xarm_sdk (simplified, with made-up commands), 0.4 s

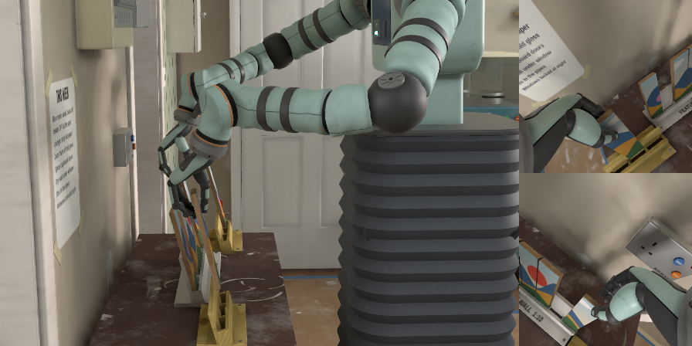R 508 -149 205, -30 19 -94, 95 2 -30, 17, tips 12 24 105, 18 54 105, 4 53 105. L 450 274 221, -25 -25 -94, -97 -1 26, 5, tips 13 -29 105, 18 -47 106, 3 -47 105. Base. Camera 387 1573 531, -4 -98 -19, -100 4 0
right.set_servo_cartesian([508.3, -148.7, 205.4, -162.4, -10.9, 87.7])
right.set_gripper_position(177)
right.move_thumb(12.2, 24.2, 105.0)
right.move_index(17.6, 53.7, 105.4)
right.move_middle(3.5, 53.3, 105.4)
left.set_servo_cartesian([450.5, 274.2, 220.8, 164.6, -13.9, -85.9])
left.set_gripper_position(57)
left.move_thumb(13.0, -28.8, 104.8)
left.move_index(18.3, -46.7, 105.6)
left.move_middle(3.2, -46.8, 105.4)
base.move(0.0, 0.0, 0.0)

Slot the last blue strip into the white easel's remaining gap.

right.set_servo_cartesian([496.2, -218.2, 228.2, -162.8, -12.0, 87.0])
right.set_gripper_position(206)
right.move_thumb(12.3, 23.3, 105.0)
right.move_index(17.6, 55.0, 105.3)
right.move_middle(3.5, 55.6, 105.4)
left.set_servo_cartesian([450.3, 174.9, 220.1, 164.5, -14.0, -86.1])
left.set_gripper_position(0)
left.move_thumb(13.7, -35.2, 103.0)
left.move_index(17.9, -43.7, 104.6)
left.move_middle(3.4, -44.1, 104.2)
base.move(-0.2, 0.0, 0.0)
